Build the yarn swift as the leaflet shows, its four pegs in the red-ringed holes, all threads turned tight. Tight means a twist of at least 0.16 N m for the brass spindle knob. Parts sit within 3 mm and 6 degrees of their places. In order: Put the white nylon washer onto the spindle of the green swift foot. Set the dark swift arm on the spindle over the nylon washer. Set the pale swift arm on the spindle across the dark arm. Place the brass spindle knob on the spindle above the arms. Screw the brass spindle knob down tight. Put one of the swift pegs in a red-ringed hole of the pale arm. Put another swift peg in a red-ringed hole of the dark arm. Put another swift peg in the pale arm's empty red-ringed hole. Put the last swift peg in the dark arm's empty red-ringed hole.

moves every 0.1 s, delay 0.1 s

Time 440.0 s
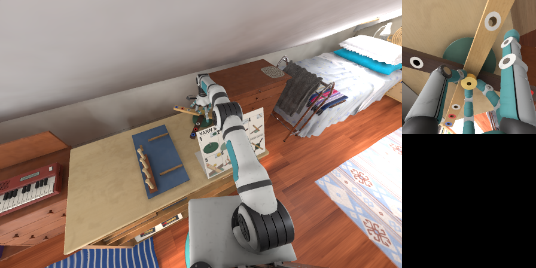C553 R502687444500600500590500543024t500480645i597468642m513516646r488516646l404469642e524601347

R501498499500552501500m488488491r511487491
R501498499501552500500
R501498499501552500500
R501498499500552500500
R501498499500552500500
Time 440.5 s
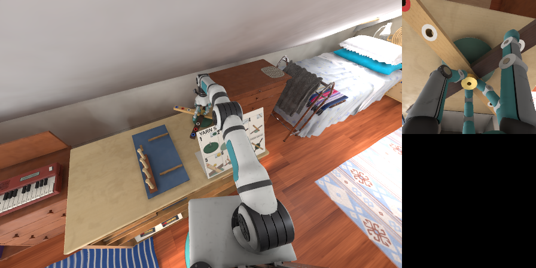C553 R502687445500600500586500450024t500481645i597468642m512516646r488516646l404469642e524602347

R501498499500551500500
R501498499500545500500
R501498499500526500500
hold
R501498499501501500500
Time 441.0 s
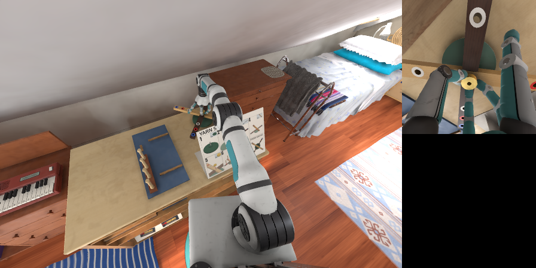C553 R502687445500600500541499409024t500481645i597468642m513516646r488516646l404469642e524602347

Rr512487491
hold
Rt500511494i501499499m492491494r508491494
R501498499500499500500t500503499i501500500m498498499r502498499
R501498499500497500500t500499500m500501500r499500500
R501498499500496500500
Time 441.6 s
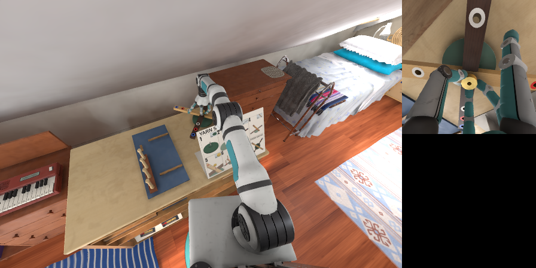C553 R502687445500600500543500410027t500480645i597469642m513518647r487518647l404469642e524602347

R501498498500493501500t500499499m500500499r500500499
R501499498500484501500i499500501m501500499r500500499
R502499499500473500500t500497500i500500501m502502499r499503499l499500499
R502499499500460500500
R501499498500451500500t500497500i501500499
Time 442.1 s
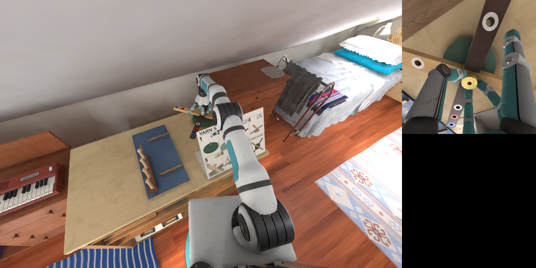C553 R502687445500600500569500428032t500477645i598468641m515519646r485519646l404469642e524602347

R501499498500448500500t500499500i504498497l495498497
R501499498500447500500t500498501i506498496m501501501r499501501l490497493
R501499499500447500500i510496492l489496492
R501498499500447500500t500498501i508497494
R501499498500447500500i511497491l493497493
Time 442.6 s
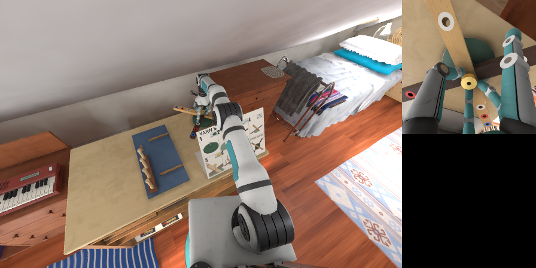C553 R502687445500600500599500517037t500474646i601467639m516521646r484521646l394466635e524602347

R501499499500447500500i510497492l495498495
R501499499500447500500i507498494
R501499498500447500500i504499496
R501498498500447501500i502499498
R501498498500447500500i502499498
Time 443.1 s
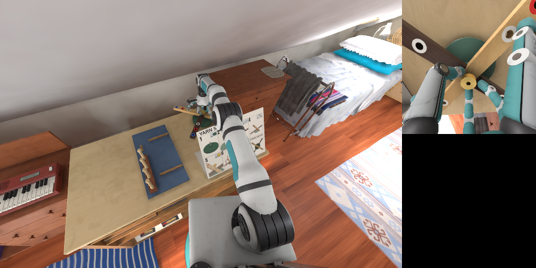C553 R502687445500600500539500592038t500473646i611464631m516521646r484522646l391464633e524601347

R502499499500447500500i503499497
R501499499500447500500i502499498
R501499499500447500500i501500499
R501499498500447500500
R501499498500447500500
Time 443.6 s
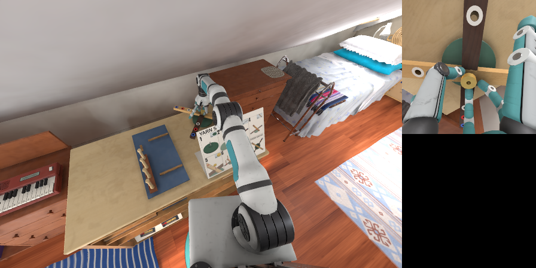C553 R502687445500600500444500583038t500473646i612464630m516521646r484522646l391464633e524601347

R501499499500447500500
R501499499500447500500i502499498
R501499498500447500500
R501498499500447500500
R501498499500447500500i501500499
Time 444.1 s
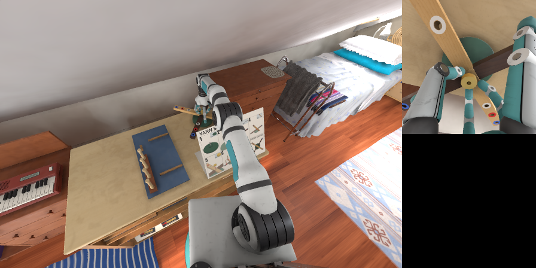C553 R502687445500600500400500497038t500473646i613463629m516521646r484522646l391464633e524602347

R501499499501447500500
R501499498501447500500
R501498498500447500500
R501499499500447500500
R501499499500447500500i502499498
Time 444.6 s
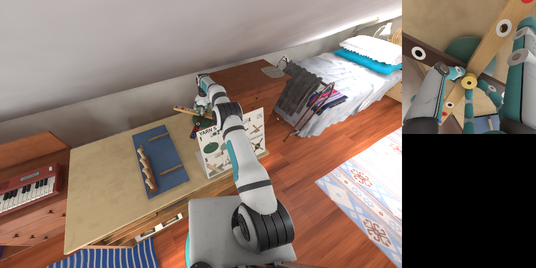C553 R502687445500600500457500410038t500473646i611464631m516521646r484522646l391464633e524602347

R502499498500454500500
R501498498500474500500
R501498499500492500500i500500499
R501499499
hold
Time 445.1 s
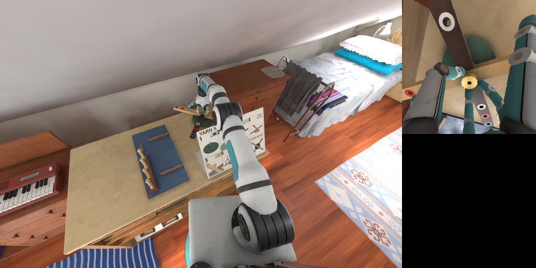C553 R502687445500600500499500400038t500473646i612464630m516521646r484522646l391464633e524602347

Rt500502500m498499500r501498500l496499496
Rt500504500m497497500r503496500
R501499499500502501500m497496500
R501499499500503501500t500504500m497496500r503496500
R501499498500505500500t500504500m497496500r503496500
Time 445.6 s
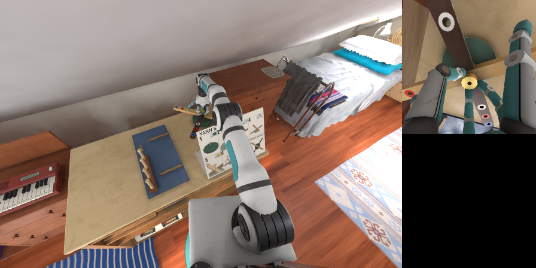C553 R502687445500600500497500400031t500477646i609465633m514519647r486519647l391464633e524602347

R501498499501508500500t500503500m499499499r501499499
R501499499501515500500t500508496i503499498m495493496r505493496l498500498
R502499499500531500500t500515491i499500500m490488492r509487492l501500500
R501499499500545500500t500519488i496501503m487484489r511483489l503501503
R501498498500551500500i494502505m488486490r510483489l504501503
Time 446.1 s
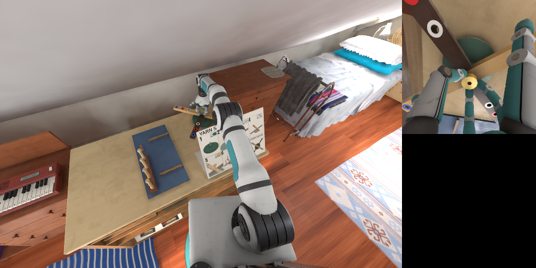C553 R502687445500600500461500408026t500480646i608465633m513517646r488518647l394465635e524602347

R501498498500552500500t500518489i494502505m487485489r510482489l504501503
R501498499500552500500i494502505m487486490l504501503
R501498499500552500500i494502504l505502503
R501498498500552500500i495502503l503501502
R501498498500552500500
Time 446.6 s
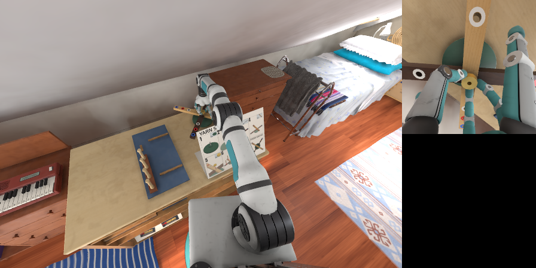C553 R502687445500600500401500490025t500480645i599468641m513516646r488517646l401468640e524602347

R501498499500552500500i496501502m487487490l504501502
R501498499500552500500i495502503
R501498499501551500500
R501498499501551500500t500519489i496501502m486487490l504502502
R500498499500552501500
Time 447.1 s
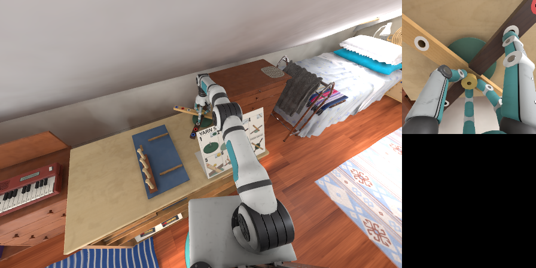C553 R503687445501600500428500569025t500480646i593470643m513516646r488517646l405469642e524602347

R500498499500552501500i498500501r510484490l504502502
R501498499500552500500i498501501m487488491l504501502
R501498499500552500500
R501498499501552500500
R501498499501552500500
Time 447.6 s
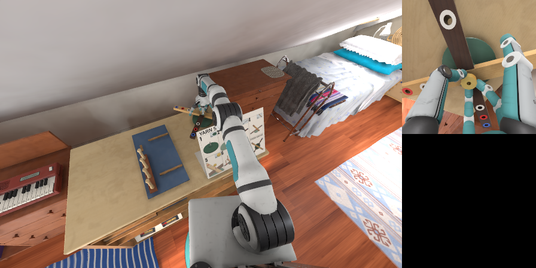C553 R502687445500600500517500598025t500480646i590471645m512516646r487517646l410471645e524602347

R501498499500551500500
R501498499500551501500
R501498499501552501500
R501498499501552500500
R501498499500552500500
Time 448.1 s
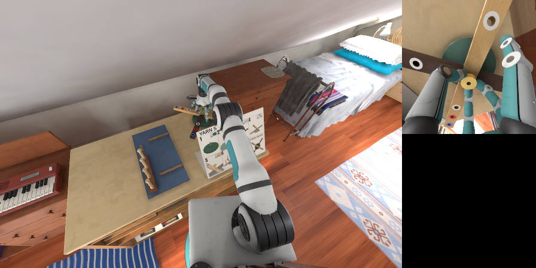C553 R502687445500600500591500541025t500480646i590471645m511516646r487517646l411471645e524601347

R501498499500552500500i499500500r512484489
R501498499500552500500
R501498499500552500500
R501498499500552500500
R501498499501552500500
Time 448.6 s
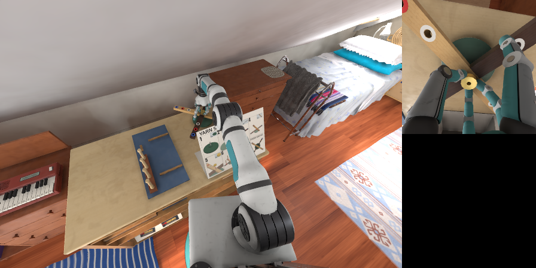C553 R502687445500600499585500448025t500480646i589471645m511516646r487517646l411471645e524602347

R501498499501550500500
R501498499500534500500
R501498499500514500500
hold
hold
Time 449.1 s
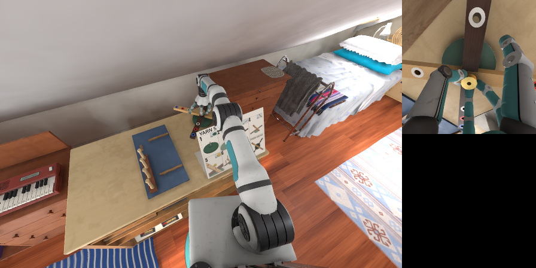C553 R502687445500600500541500409025t500480646i589471645m512517646r487517646l411471645e524602347

R501498499500499501500t500516491m489489492r511485491
R501498499500498501500t500507497m495495497r505494497
R501498499500496500500t500499500m501500500r499500500
R501498499501494500500
R501499499501486500500m500500499r500500499
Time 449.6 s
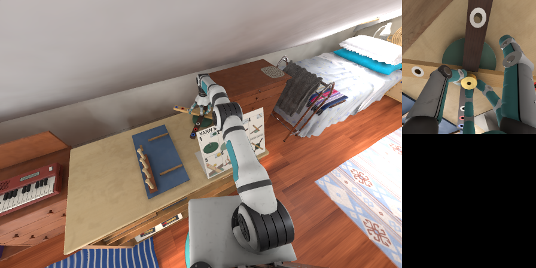C553 R502687445500600500545500411028t500479646i589471645m513518647r486518647l411471645e524602347

R501499498500475500500t500500499m500500499r500500499
R501500498500463500500t500498499m501501499r500501499
R501499498500455500500t500496500m503502500r499503500
R501499499500452500500m503502500r499503500
R501499499500450500500t500498500i504499498r499502500l496499498
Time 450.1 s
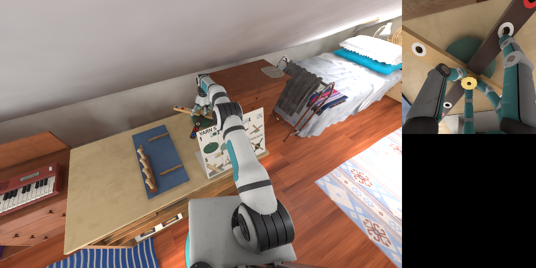C553 R502687445500600500588500453034t500476646i589471645m514520646r485520647l411471645e524602347

R501499498500450500500t500499500i512496493l487496492
R501498498500450500500t500499501i513496492l482494489
R501499498500451500500i513496492l485495490
R501499499500451500500i511497493l489496491
R501499499500450500500i508497494
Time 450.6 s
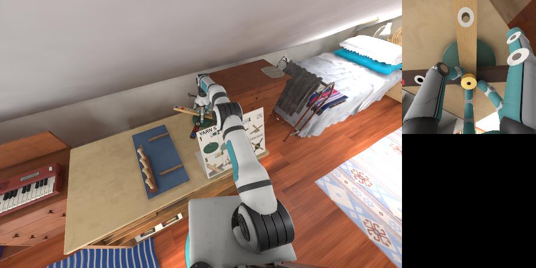C553 R502687445500600500590500543037t500473647i603467637m516522646r484521647l393465634e524601347

R502499499500450500500i507497494
R502499498500451500500
R501498498500451500500
R501498499500450500500
R501499499500450500500
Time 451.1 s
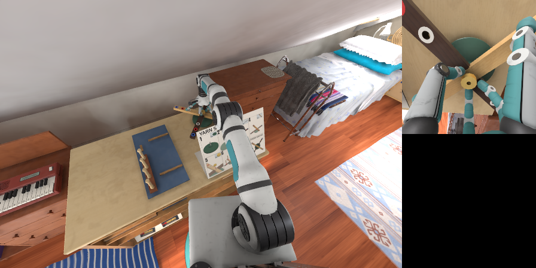C553 R502687445500600500519500598037t500473647i612463630m516522646r484521647l393465634e524601347

R501500498500450500500
R501499498500451500500
R501498499500451500500
R501498499500454500500
R501499499500471500500
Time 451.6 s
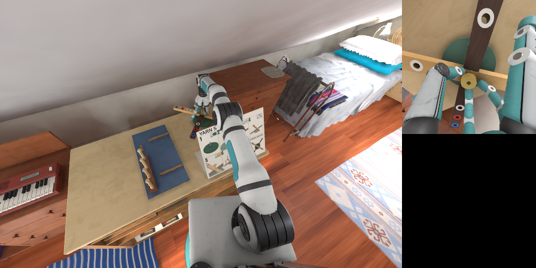C553 R502687445500600500433500574037t500473647i612463630m516522646r484521647l393465634e524602347

R501499498500489500500
hold
hold
R501499499500502500500t500502500m499499500r501499500l494499495
R501499499500503500500t500505500m497496500r503496500
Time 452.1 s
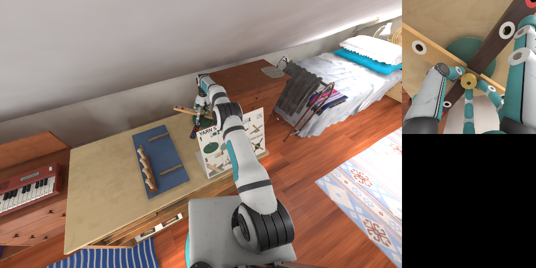C553 R502687445500600500421500561037t500473647i612463630m516522646r484521647l393465634e524602347

R501499499500503500500t500505500
R501498499500504500500t500505500m497496500r503496500
R501498499500507500500t500501500m497496500r503496500
R501499499501512500500t500505497m498496498r502497498
R501499499501528500500t500515492i498501502m493490493r507491494l503501502
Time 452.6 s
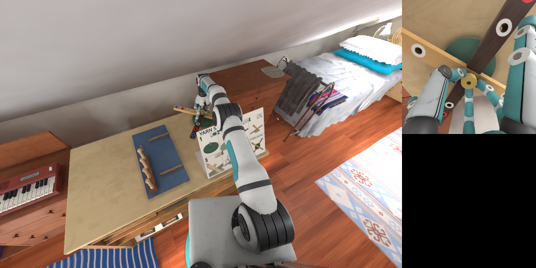C553 R502687445500600500428500569028t500477647i612463630m513518647r488517647l387464629e524602347

R501499498500544500500t500523486i495502505m488485488r510485489l506502505
R501498498500551501500t500524485i493503507m487484488r511484489l506502505
R501498499500552501500i493503506m487483488l506502505
R501498499500552500500t500523486i493502506l506502505
R501497499500552500500i495501504m489483488l506502505
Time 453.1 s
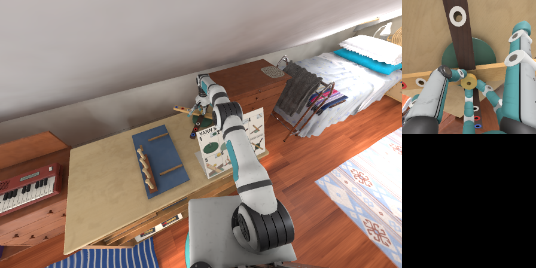C553 R502687445500600500503500600025t500480646i604466637m512517646r488516645l395466636e524602347

R500498499500552500500i497501502l506502504
R501498499501552500500l506502504
R501497499501552500500
R500497499500553500500m489483489l505501503
R500498499500553501500
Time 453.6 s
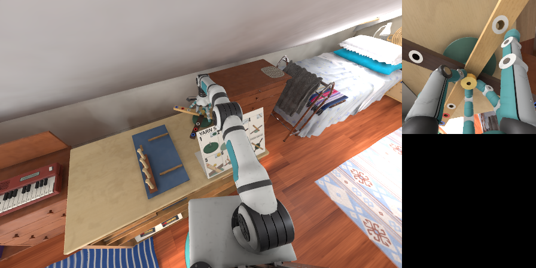C553 R503687444500600500584500553025t500480646i597469642m512517646r489516646l402469641e524602347

R500498499501552500500
R501497500501542500500m486483488r508482489l502501501
R501498501501522500500r505481489
R501498499500507500500t500520488i502499498m484488489r503480490l502501501
Rr504479489
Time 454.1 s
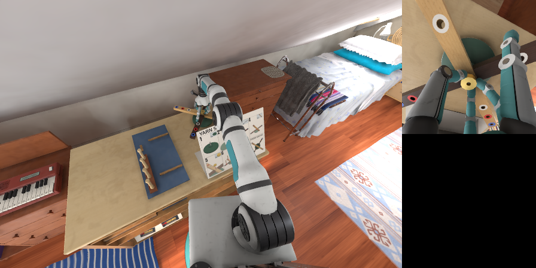C553 R502687445500600500599500488024t500481645i597469642m514514645r493520646l407470644e524602347

Rt500521487m484488489r504477488l502500501
R501498498500509501500m483488489r503477488
R501498498500527500500t501521487m483489489
R501498498500533500500
R500498497500520500500t501521487m483490489r501475488
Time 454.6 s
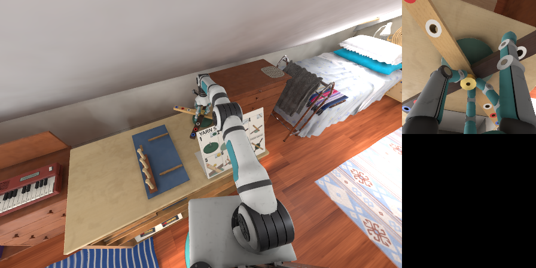C553 R502687445500600500594500465024t500481645i594469644m514512645r494520645l408470644e524603347

Rt501521487m482492490r499473488
Rt501522487m481493490r497472488
Rt501522486
R501498497500510500500t502522486m481494490r496471487
R501498497500529500500t502522487
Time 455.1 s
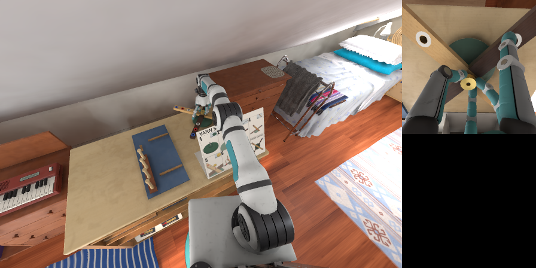C553 R502687445500600500588500452024t500481646i594469644m515512645r496521645l409470644e524602347

R500498497500534500500t502522487m481495491r495470487
R499498496500521500500t502522486m482496492r493469486
Rt502521486m486498494r493469486
Rt503521486m486499495r493468485
Rt503521486m486500495r492468486
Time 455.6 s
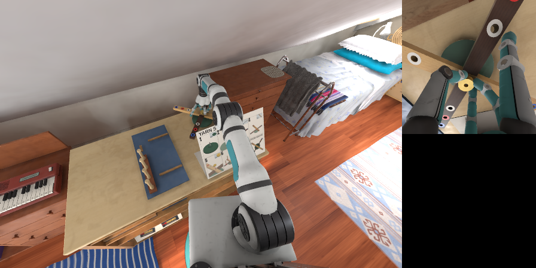C553 R503687445500600501569500427020t500482645i594469644m511510643r496520645l409470644e524602347

Rt501512493i503499498m494498497r495481493
R496498495499503501500t500501500i501500500m500499500r500498500
Rt500499500m501500500r500501500
Rr499500500
R498499496500501500500t500500499m498501499r498499500
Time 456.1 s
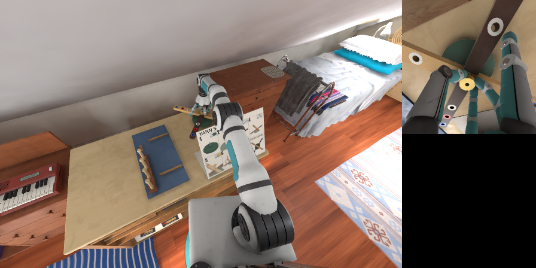C553 R503687445500600500567500426026t500480646i595469643m516511645r496523646l409470644e524602347

Rt500499499i499500500m497501498r498499499
Rt500495500i503499498m499505499r494501500l496499498
Rt500493500i511496493m500508500r490501500l488496493
R500499498t500494501i512496492m501510502r489501501l484495489
R501496498t500499501i511496492m498508502r495498501l487496490
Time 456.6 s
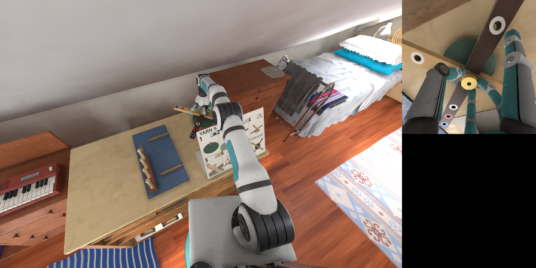C553 R502687445500600500566500425037t500473646i602467638m517518645r487524646l398467639e524601347

R501485498i508498494m497504502l493498494
R498473495500499500500i506498495m498500501l493498494
R488465485500498500500i505499496r500499500
R475465474500496500500i503499497m500499500
R463477463500493500500i502499498r499499500l494498494
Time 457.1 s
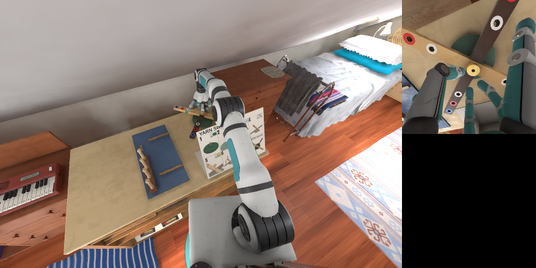C553 R496674439500600500569500427036t500474646i611464631m515521647r485522646l392465633e522588342

R456491456500490500500l496499496
R454497453499488500500
R454498453499487500500l498499498
R454498454500486500500
R454498453500485500500
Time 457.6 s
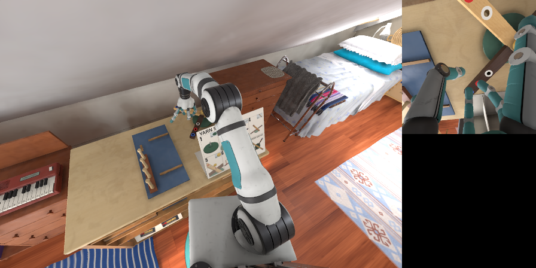C553 R471672415500600501583500445036t500474646i613463629m515521647r485521646l392464633e512570329

R454498453499485501500l496499496
R454498454499485501500
R454498454500485500500
R453498453500484500500l498499498
R453498453499485501500
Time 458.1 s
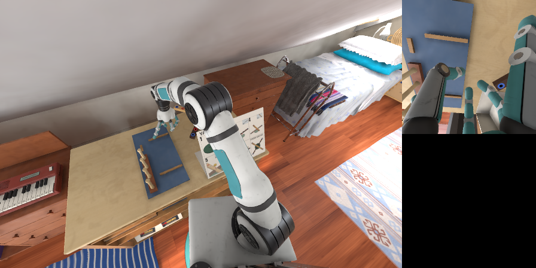C553 R446671390501600501596500471036t500474646i613463629m515521647r485521646l391465633e502563317

R454498454499486501500
R455498454500487500500l496499496
R455498455500488500500
R458498457500490501500
R464499463499492501500
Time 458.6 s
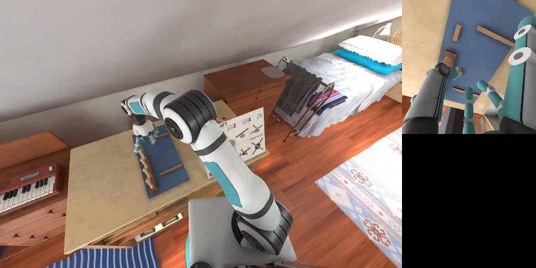C553 R421671366500600501600500494036t500474646i613463629m515521647r485521646l391465633e491563307

R474499473499495500500
R483499483500497500500
R493498491
hold
hold
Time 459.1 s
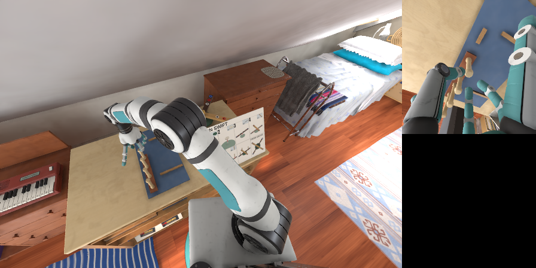C553 R412671358500600500600500500036t500474646i612463629m515521647r485521646l391465633e487564304

hold
R501509499
R500518499
R500523499
R501522499
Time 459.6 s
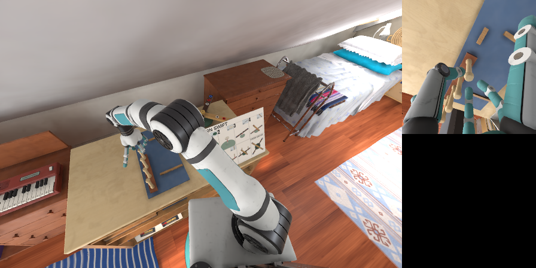C553 R412677358500600500600500500036t500474646i613463629m515521647r485521646l391465633e486567305

R502518499
R501513499
R501506499
hold
hold
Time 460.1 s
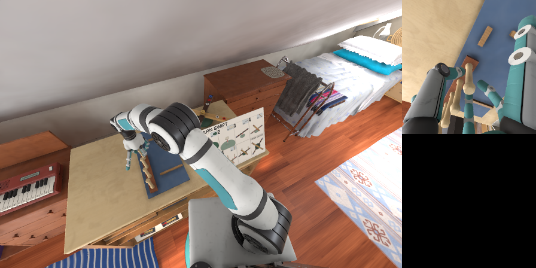C553 R412684358500600500600500500036t500474646i613463629m515521647r485521646l391465633e484570306

hold
Rt500503500m498497500r502498500l496499496
Rt500507500m496494500r504495500
Rt500510500m494492500r506492500
Rt500511500m493491500r507491500
Rt500502499m498498499r501498499
Rt500509496i498501501m494492496r505493496l498499498
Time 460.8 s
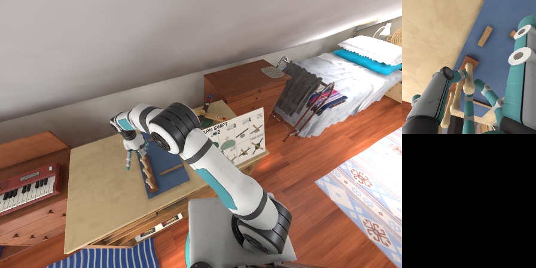C553 R412684358500600500600500500016t500485647i613463629m509513647r490513647l391465633e484570306

Rt500501500i500500499m499499500r502498500l496499496
Rt500498501i501500499m501501501r500499501
Rt500505496i500500501m497495496r503496497l497499497
Rt500514491i497501503m492489492r507490492l500499500
Ri494502505l504501503
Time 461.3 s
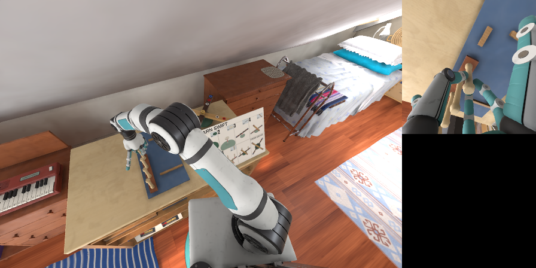C553 R412684358500600500600500500011t500486645i612464630m508511645r492511645l392465634e484570306

Ri492503507r506492494l505502504
R501492499i494502505m494491494l506502504
R501481499i496501503r507491494l506502504
R507468503t500513492m493490493r507491493l506502504
R517457508r507490493l506502504
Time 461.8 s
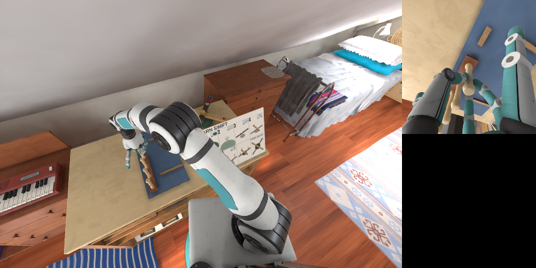C553 R412679358500600500600500500011t500487645i601467639m508511645r492511645l399467639e487566305

R531459517t500514492l507502504
R545471525t500515490m492489492r508489492
R553485530t500516490i499501501m492488492l504501502
R556494531r509488491l504501502
R556498531t500517489m491487491r509487490l504501502
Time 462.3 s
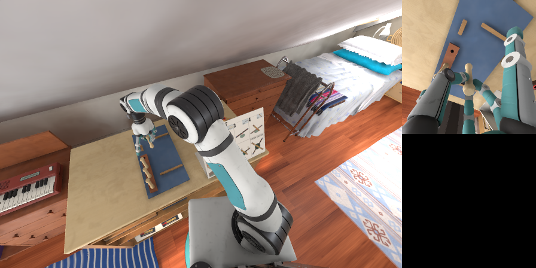C553 R436664372500600500600500500011t500487645i600468640m508511645r492511645l407470644e501556307

R557498532
R557497532l502501501
R557497531
R557498531
R557498532
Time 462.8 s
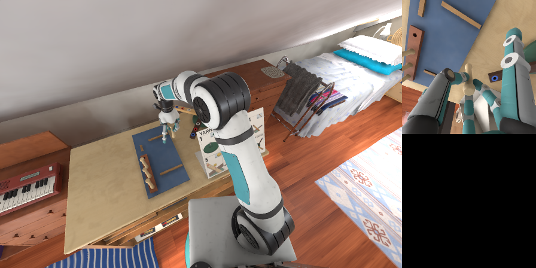C553 R464664388500600500600500500010t500487645i600468640m508511645r492511645l410471645e514553312

R556498532
R556498531
R557498531
R557498532
R557498532
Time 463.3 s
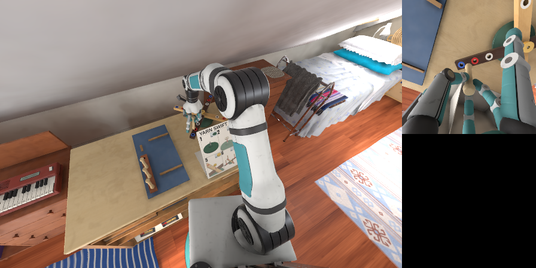C553 R494663406500600500600500500010t500487645i600468640m508511645r492511645l410471645e525555320

R556498532
R557498531
R557498531
R554498530
R550499528
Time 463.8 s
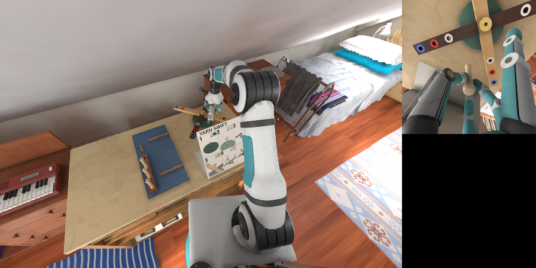C553 R524663423500600500600500500010t500487645i600468640m508511645r492511645l410471645e536563330

R541499522
R530498515
R517498509
R507499503m492487492
hold
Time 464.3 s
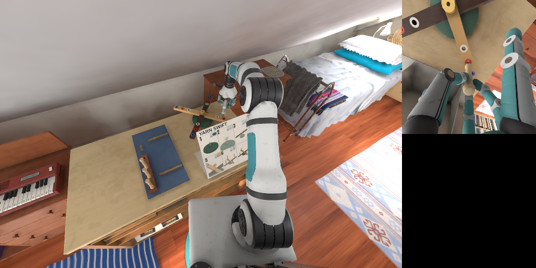C553 R540662432500600500600500500010t500487645i600468640m508511645r492511645l410471645e542569335

hold
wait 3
R500499499
hold
hold
hold
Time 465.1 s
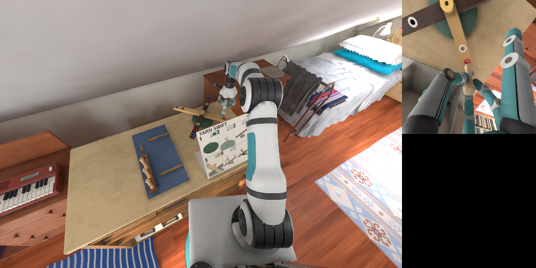C553 R540662432500600500600500500010t500487645i600468640m508511646r492511645l410471645e542569335

R500504496501500499500
R499509494503500498500
R499511494
R500510497
R501509499
